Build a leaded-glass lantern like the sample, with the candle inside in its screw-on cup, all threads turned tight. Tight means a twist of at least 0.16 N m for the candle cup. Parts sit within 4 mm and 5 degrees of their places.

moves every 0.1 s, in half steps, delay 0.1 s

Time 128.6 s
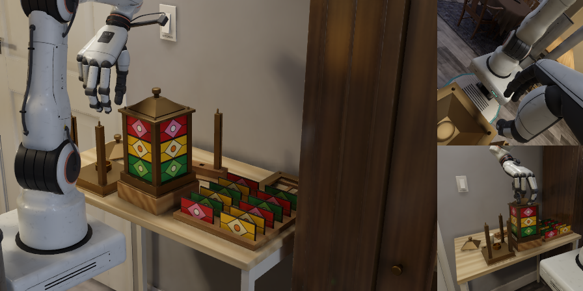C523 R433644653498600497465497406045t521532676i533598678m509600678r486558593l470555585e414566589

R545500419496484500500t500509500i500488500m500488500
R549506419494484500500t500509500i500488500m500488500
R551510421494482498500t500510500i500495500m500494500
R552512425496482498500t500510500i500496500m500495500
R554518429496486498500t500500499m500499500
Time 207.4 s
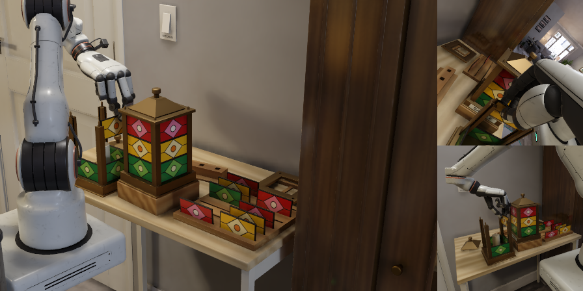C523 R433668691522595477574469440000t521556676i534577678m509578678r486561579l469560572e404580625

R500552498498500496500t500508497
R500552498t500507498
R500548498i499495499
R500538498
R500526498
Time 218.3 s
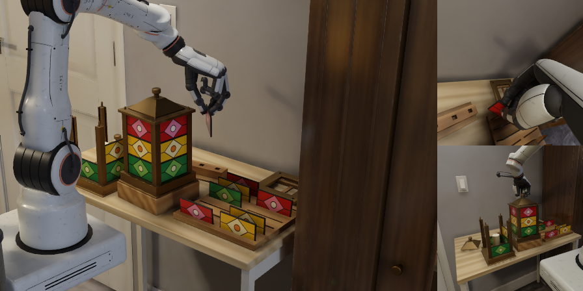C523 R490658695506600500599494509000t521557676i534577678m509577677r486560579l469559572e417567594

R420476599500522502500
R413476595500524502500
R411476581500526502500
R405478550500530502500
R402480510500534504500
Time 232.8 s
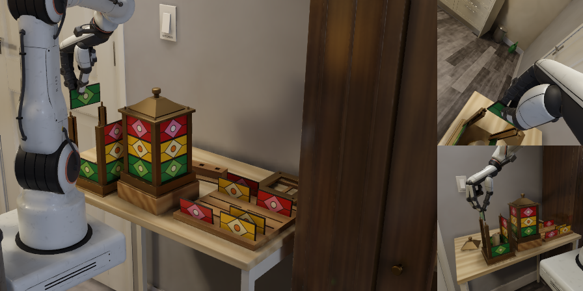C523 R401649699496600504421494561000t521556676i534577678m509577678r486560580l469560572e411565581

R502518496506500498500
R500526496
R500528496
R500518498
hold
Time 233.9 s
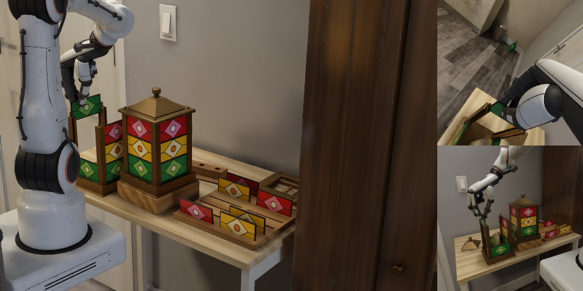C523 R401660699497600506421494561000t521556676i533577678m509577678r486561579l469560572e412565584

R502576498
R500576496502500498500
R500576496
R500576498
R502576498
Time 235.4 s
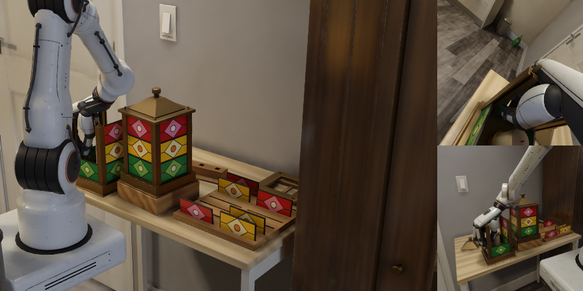C523 R401697699497600506420494560000t521556676i534577678m509577678r486561579l469560572e416569601

R500496498502500500500t500499500i500501500
R500486496t500498500i500502500m500502500
R498474498t500498500i500502500m500502500
R490462509i500502500m500502500
R481450525i500503500m500503500r500497504l500500503
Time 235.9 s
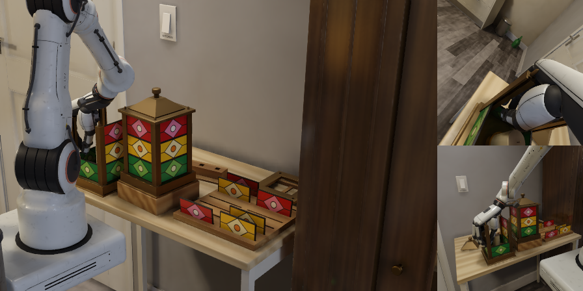C523 R400692699497600507420494560006t521553676i534580678m509580678r486561579l469560572e415568598

R483436545t500499500i500502500r500497509l501497507
R490424569500502500500r500498507l502495507
R505424588500504500500t500499500l501497506
R522426599500508500500r500500503l500500504
R545430584500508502500l500501504
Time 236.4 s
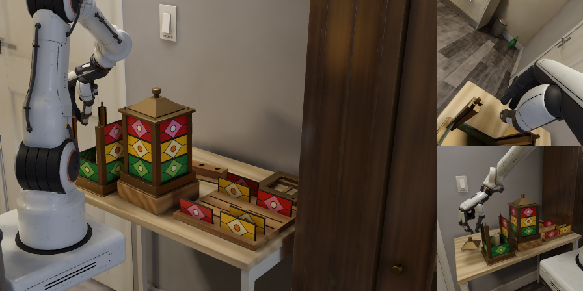C523 R400673719498600506422495563009t521552676i534582678m509582678r486558588l469556581e415570605

R568436558502510502500r500500503l501500503
R595448520504510500500r500500503
R613460487502510500500r500500503l501499501
R622472465502512500500r500500503
R625482453500512500500
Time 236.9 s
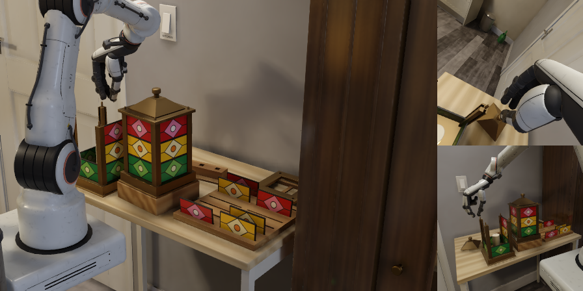C523 R426661724498600507429494570009t521551676i534582678m509582678r486557593l470555584e421571606

R623496441498512500500
R621506437498514500500
R618512433498516500500
R618514429498518500500
R616516427498518500500
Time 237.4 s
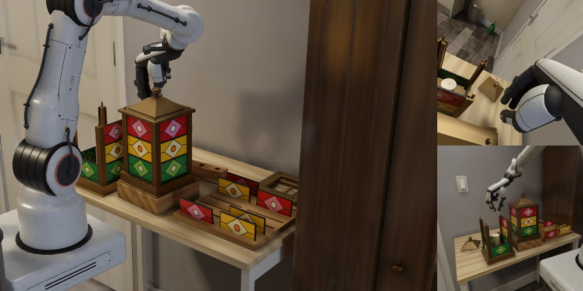C523 R458662708497600507439492579009t521551676i534582678m509582678r486557594l470555584e427570600

R612518425498518500500
R607522420496524498500
R603528412496528498500
R593532406498534500500
R584536401498538500500
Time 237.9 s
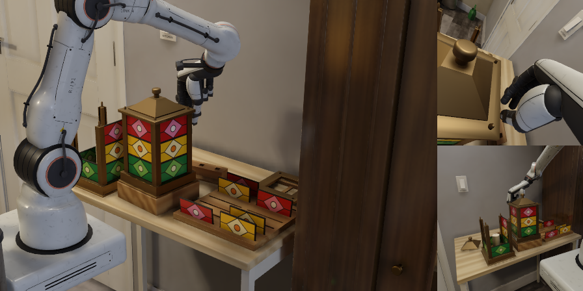C523 R487668687497600507460492591009t521551676i534582678m509582678r486557594l470555584e432569594

R572540394498544498500
R561546386498550498500
R549550383498554498500
R541554381498558498500
R539556378496560498500
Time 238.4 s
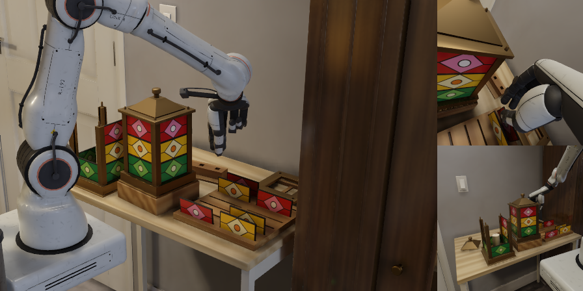C523 R504681658499600508507492599009t521551676i534582678m509582678r486557594l470555584e426567583

R537554380496558498500
R535552386496556498500
R532548396496552498500
R525540414496542498500
R518532431496532498500
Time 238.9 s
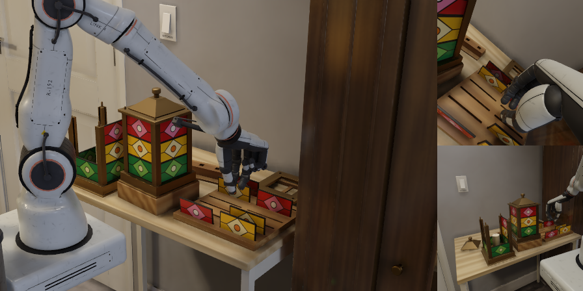C523 R514693630502600507553493585009t521551676i534582678m509582678r486557594l470555584e422566579

R510524457496520498500
R505518478498510498500
R499512490498504498500
R498504496
hold
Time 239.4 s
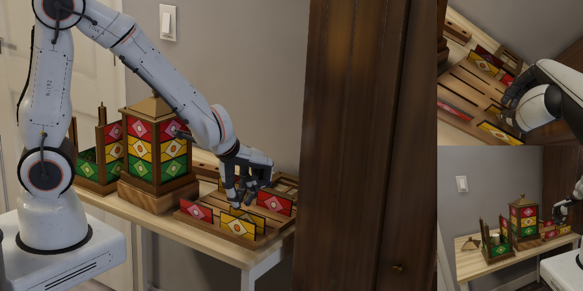C523 R516697623503600506561493579009t521551676i534582678m509582678r486557594l470555584e423566578

hold
hold
hold
R498500502
hold
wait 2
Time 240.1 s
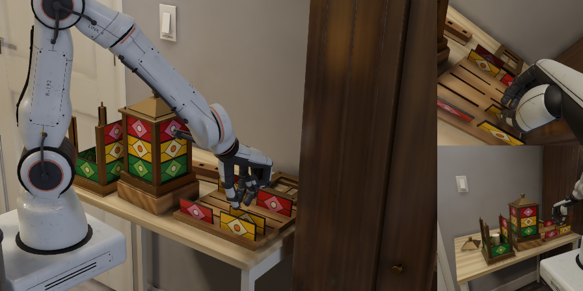C523 R516698624503600506561493579009t521551676i534582678m509582678r486557594l470555584e422566578

R498512500
R498524502
R498530502
R498526500
R498514498
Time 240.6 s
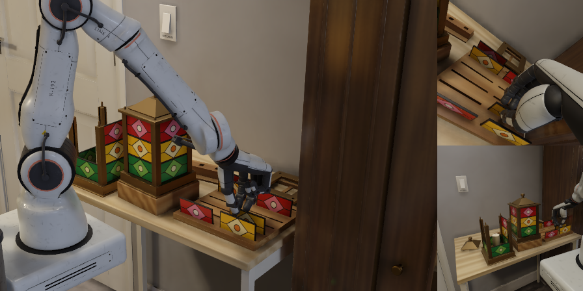C523 R516703624503600506561493579009t521551676i534582678m509582678r486557594l470555584e427567579

hold
hold
hold
R500500500498500500500t500502500i500497500m500497500
Rt500504500i500495500m500495500
Ri500495500m500495500
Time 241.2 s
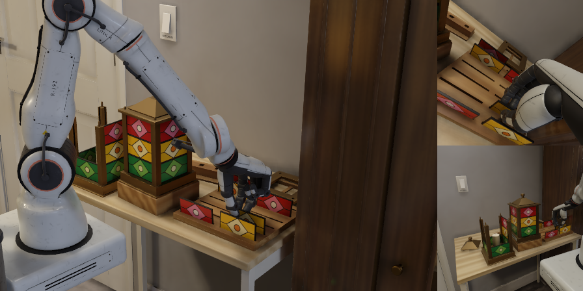C523 R516704624503600505561494579007t521552676i534580678m509581678r486557594l470555584e428567579

Rt500504500i500495500m500494500
R498496500t501502499i500499499m500498499
R498484500t501509497i499496498m499496497r500500497l500501498
R498470502t502516494i498494497m499494496r500500496l501500496
R495466514500496500500t502518494i498492497m499492496r500500496l501501496
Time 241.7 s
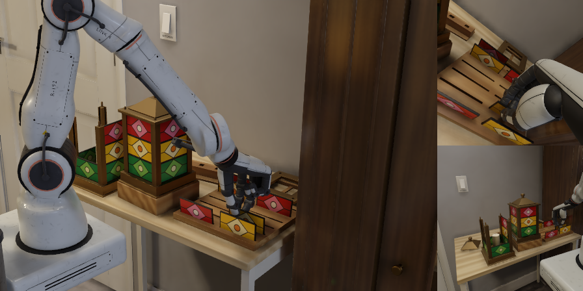C523 R516702624503600505561494579000t521555676i534577678m509577678r486557592l470556583e425566579

R492468533500492500500r500500496l501501496
R485460557500486500500r500500496l501501496
R480446575502480500500r500501496
R475434590502476500500r500501496l500501497
R474430598502474500500r500501496l500501497
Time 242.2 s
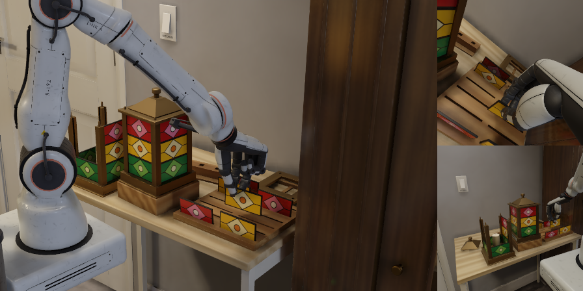C523 R512690638503600505551494586000t521556676i534577678m509577678r486558586l471557577e418565579

R472428600500472500500
R470426602502472502500i498491497r499501496l500501497
R466428600502474502500
R460430599502474502500
R449432595502472500500i498492497r500502499l500501499
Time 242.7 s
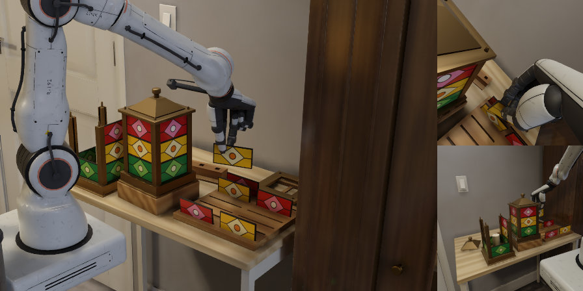C523 R503671665502600505527495596000t521556676i534576678m509577678r486559580l469559573e417565581

R439434590504472500500
R429436586504474502500
R421440581502476502500
R414444575502476502500
R408448570504474502500
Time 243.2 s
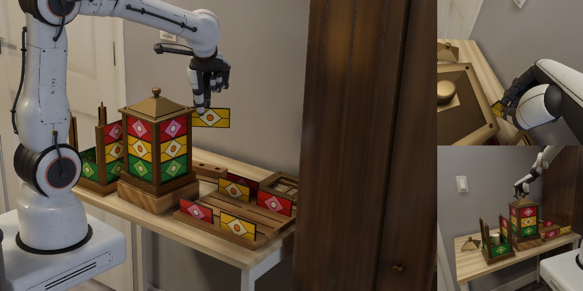C523 R485654689501600505503495600000t521556676i533576678m509577678r486560580l469560572e416565583

R401454562504470502500
R393462552502466502500
R384472537502462502500
R377482523502460504500
R376494507502458504500
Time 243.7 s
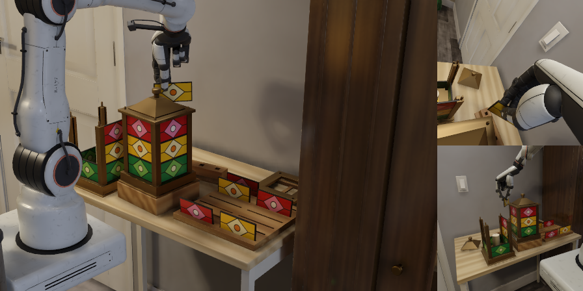C523 R455644703499600506473495596000t521556676i533576678m509577678r486560580l469560572e414565583

R374504495502458504500
R373508487500458504500
R375510483500456504500
R381510485500456502500
R389510486500460504500
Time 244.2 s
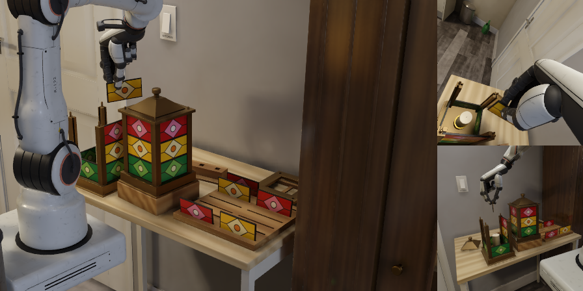C523 R421646701497600505437494578000t521556676i533576678m509577678r486560580l469560572e412565580

R407508487500468504500
R429506490500476504500t501516495r499501499
R457506492500486504500
R480508495500492504500
hold
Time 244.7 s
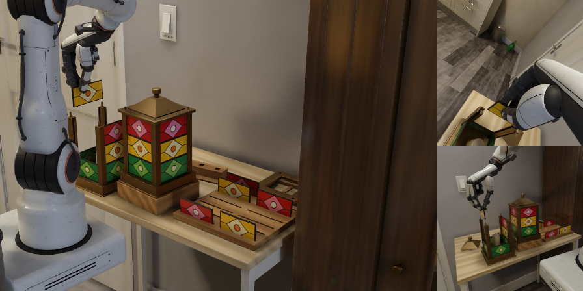C523 R402648699496600504421494561000t521556676i533576678m509577678r485561579l469560572e411565581

hold
hold
hold
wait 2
R502498496
hold
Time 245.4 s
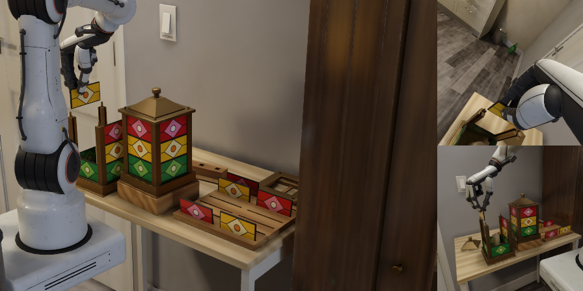C523 R401649699494600504421493561000t521556676i533576678m509577678r485561579l469560572e411565582

hold
R502498498
hold
R502506498502500500500
R502518498
R502526498502502500500
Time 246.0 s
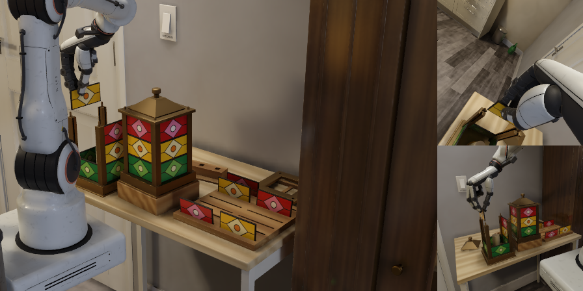C523 R401651699494600504421493561000t521556676i533576678m509577678r485561579l469560572e411565582

R502528498
R500522496
hold
hold
hold
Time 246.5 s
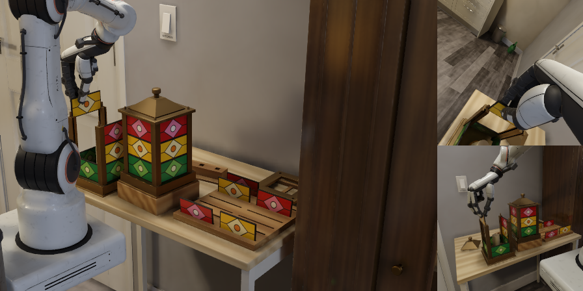C523 R401655699495600505421493561000t521556676i533576678m509577678r485561579l469560572e412565582

hold
R502512498
R502528498
R502548498
R500558498
R500566498
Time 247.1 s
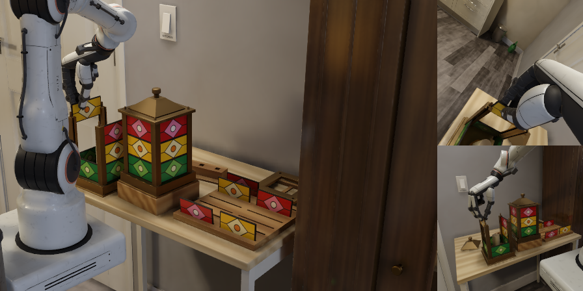C523 R402663699495600505421493561000t521556676i533576678m509577678r485561579l469560572e412565586

R502566498
R502562498
R502556496
R502542496
R502528496
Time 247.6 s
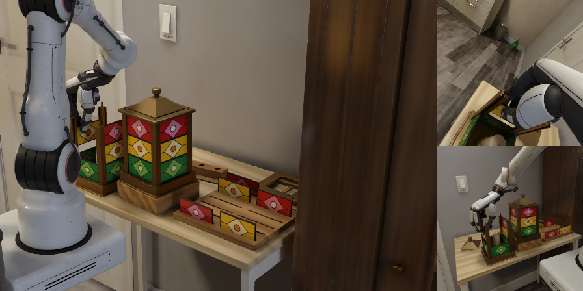C523 R401681698494600504421493561000t521556676i533576678m509577678r485561579l469560572e414567593

R502512498
R500502498
hold
hold
hold
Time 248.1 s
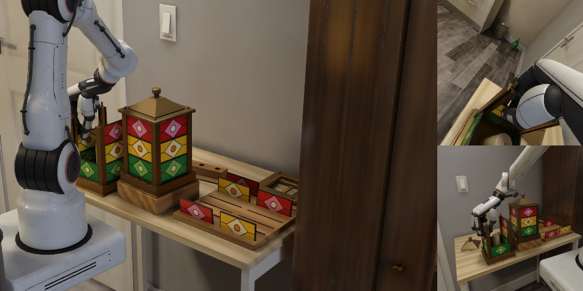C523 R401683699495600505421493561000t521556676i533576678m509577678r485561579l469560572e414567594

hold
R502498498500498500500t500508497i499496498m500496498
Rt499500500i500499500m500499500
Rt500499500i500501500m500501500
R500494498t500499500i500502500m500502500
R500486498t500498500i500502500m500502500
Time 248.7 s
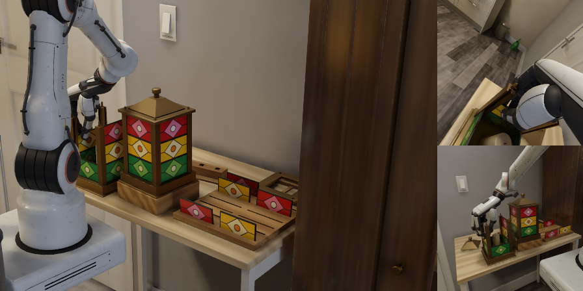C523 R401683699495600505421493561003t521554676i533578678m509579678r485561579l469560572e414567594

R502474500500502500500t500498500i500503500m500503500
R508462508500504500500
R515450519500508500500i500502500r500499502l500499502
R524430535500514500500t501499500r500497509l501497507
R533410546500518500500i500501500r500499507l501498505
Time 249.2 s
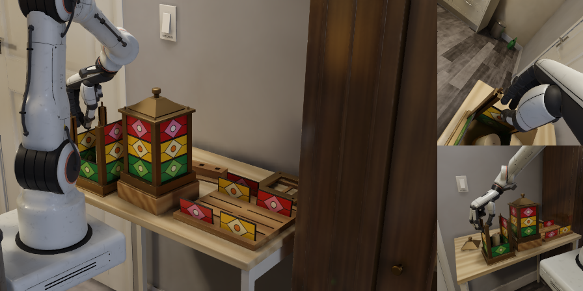C523 R404671703495600505425493566008t521552676i533581678m509581678r486559582l469558575e414566591

R549400549500522500500r500499504l501498508
R565404546500528500500t500499500r501497505l501499506
R588430533500532500500r500498507
R607460516500534500500
R624488501502536498500l501500501
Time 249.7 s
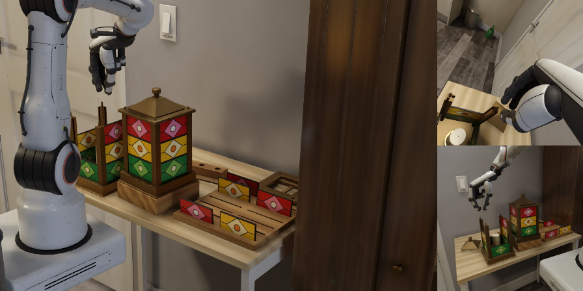C523 R424651714496600505445493583010t521551676i533582678m509582678r486557593l470556584e415566591

R632508488502536498500
R633518480500536498500
R631522474500536498500
R624520461500536498500
R621518445500536498500
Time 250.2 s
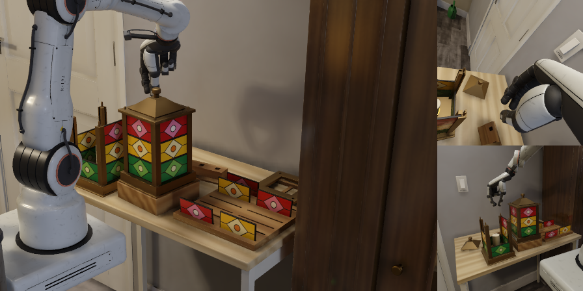C523 R459654709497600507476493597010t521551676i533582678m509581678r486557594l470556584e419567590

R614516427500536496500
R603514416500536496500
R597514408498536498500
R593518404498534498500
R580530395498532498500
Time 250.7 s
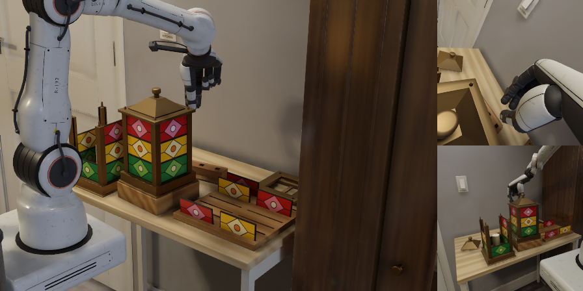C523 R488658688499600508509493599010t521551676i533582678m509581678r486557594l470556584e418566583

R560544388498530498500
R541558383498528498500
R529566382496526498500
R525568380496524498500
R523568380496524498500
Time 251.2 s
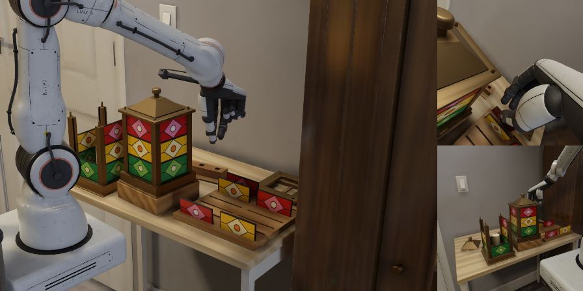C523 R501672658501600508535492594010t521551676i533582678m509581678r486557594l470556584e411565577

R521568383496522498500
R521570383496522498500
R523568384496524500500
R522568389496524500500
R516558405496520500500
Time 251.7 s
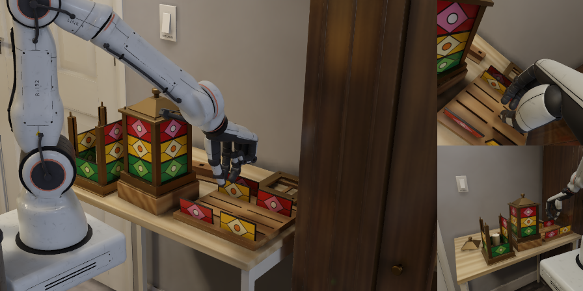C523 R508689627503600508554492584010t521551676i533582678m509582678r486557594l470556584e412565577

R512546423496516500500
R505534452
R503524476496504498500
R499514490
hold
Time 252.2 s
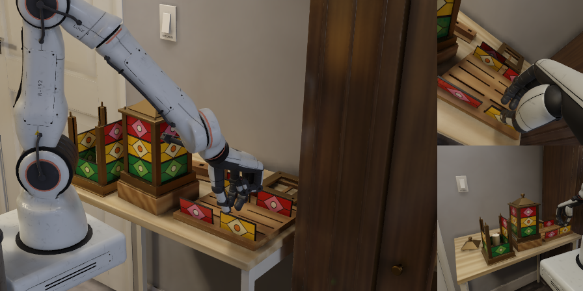C523 R510697616503600506561493579010t521551676i533582678m509581678r486557594l470556584e417565577

hold
hold
hold
R498500500
R496500500
hold
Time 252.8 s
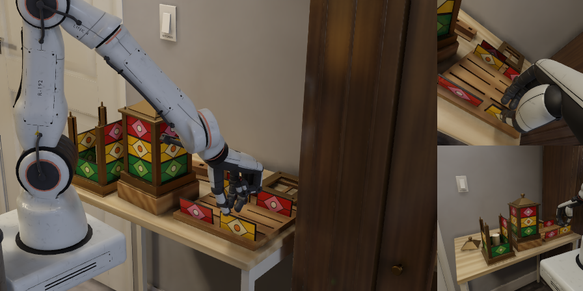C523 R510698616504600506561493579010t521551676i533582678m509581678r486557594l470556584e416565577

hold
hold
R500512502
R500524502
R500530502
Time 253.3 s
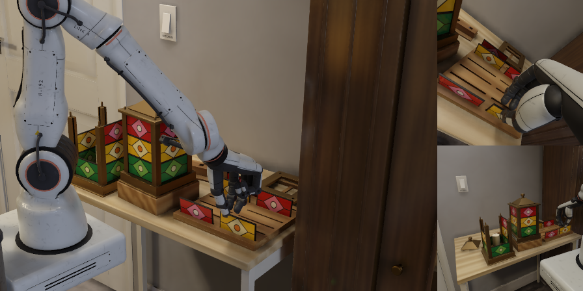C523 R510700616504600506561493579010t521551676i533582678m509581678r486557594l470556584e419565577

R500524500
R500514498
hold
hold
hold
hold
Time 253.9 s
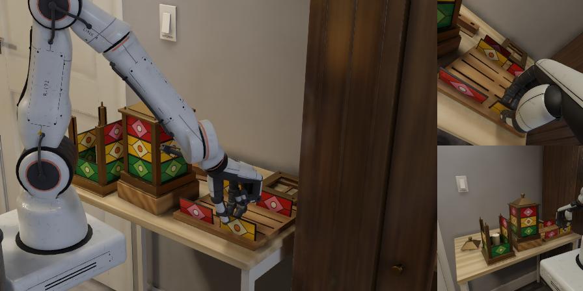C523 R510704616504600506561493579010t521551676i533582678m509581678r486557594l470556584e422566577

Rt500503500i500497500m500497500
Rt500505500i500495500m500495500
Ri500495500m500494500
Rt500504500i500495500m500494500
Rt500503499i500499499m500498499
Rt501510496i499496498m500496497r500501497l500500498
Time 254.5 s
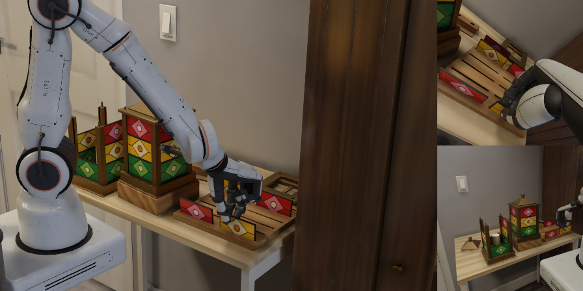C523 R510704616504600506561493579001t521554677i534576678m509576679r486557594l470556584e422566577

Rt502517493i498494497m499493495r500500496l500500496
Rt502519493i498492497m499492495r500500496l501500496
Rt502517494r500500496l501501496
R500490500r500501496l501501497
R500480500r500501496l501501497
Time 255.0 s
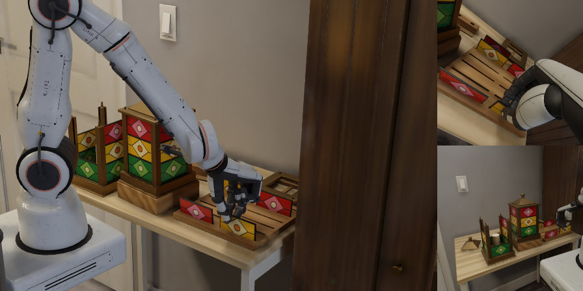C523 R510703616504600506561493579000t521556676i533576678m508576677r486557587l470557579e421566577

R500470500r500501496l500501497
R500460500
R500440500r500501496l500501497
R498420500
R498398500r500501497l500501497
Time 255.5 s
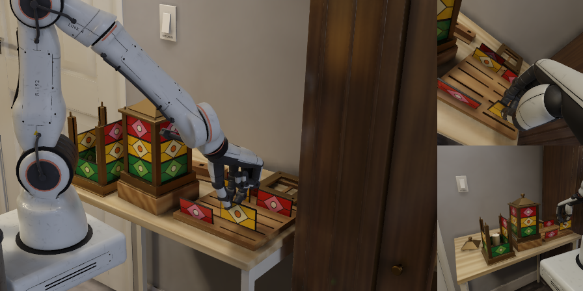C523 R510689616504600506561493579000t521556676i533577678m508576677r486558582l469559574e409565577

R500382500
R498372502r499502498
R495372510
R486378531
R477386553
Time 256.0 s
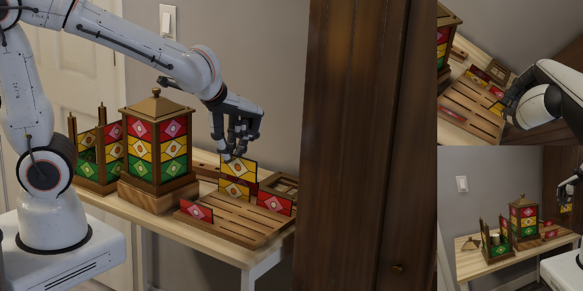C523 R508657619504600506561493579000t521556676i533577678m508576677r486560580l469559572e391567574

R466406576
R457428595
R452450607
R451464613
R449472617
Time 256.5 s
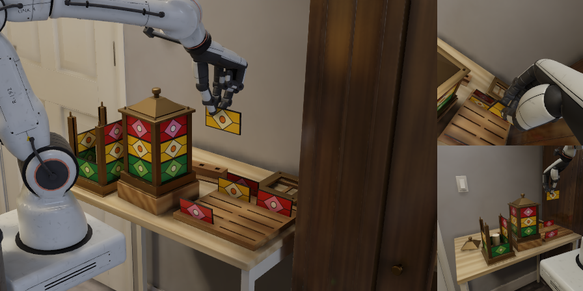C523 R497639644504600504561495579000t521556676i533577678m508576677r486560580l469559572e387569565

R449476617
R443478614
R434478612
R424480605
R418484599
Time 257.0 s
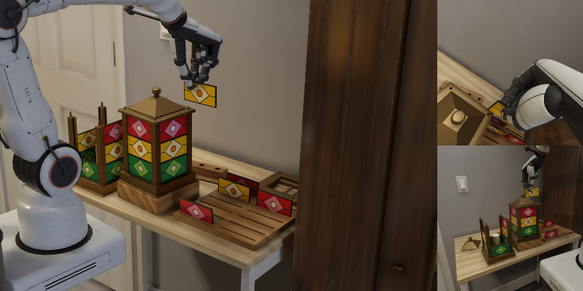C523 R480633674504600503561495579000t521556676i533577678m508576677r486560580l469559572e398567561

R409488591
R401492582
R392494572
R390496565
R385498559
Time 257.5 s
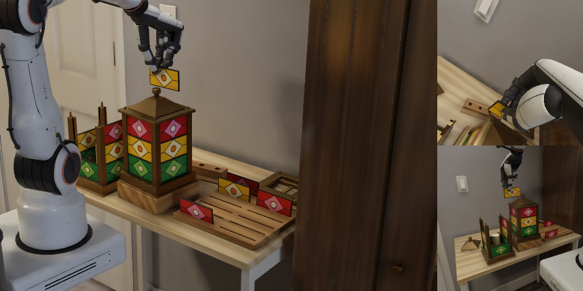C523 R453630696505600504561494579000t521556676i533577678m508576677r486560580l469559572e407566564

R385500555500500502500
R391500550
R397506546500498502500
R422522535
R449542521
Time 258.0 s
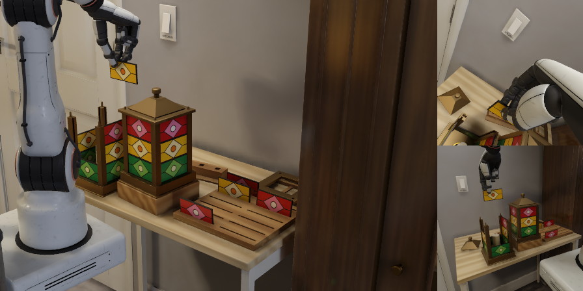C523 R425632709506600504561493579000t521556676i533577678m508576677r486560580l469559572e410565574

R477566509
R494578500
R504564496
R504540496
R502516498
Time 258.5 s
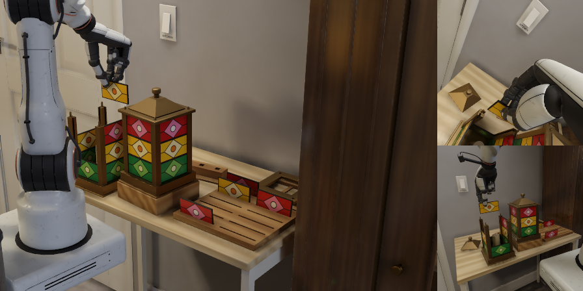C523 R421648711505600504561494579000t521556676i533577678m508576677r486560580l469559572e410565577

R502504498
hold
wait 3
R502498496
R504496496
hold
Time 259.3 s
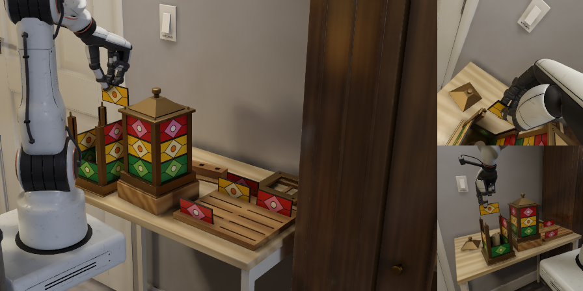C523 R422649710505600504561494579000t521556676i533577678m508576677r486560580l469559572e410565577

hold
hold
R502512498
R502524496502498502500
R502530496
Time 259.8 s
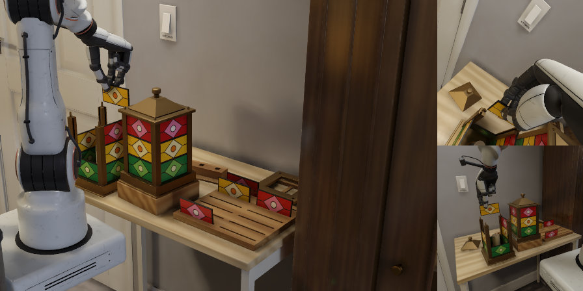C523 R422652710504600504561494579000t521556676i533577678m508576677r486560580l469559572e410565577

R502526498
R502516498
R502504498
hold
hold
R500512498
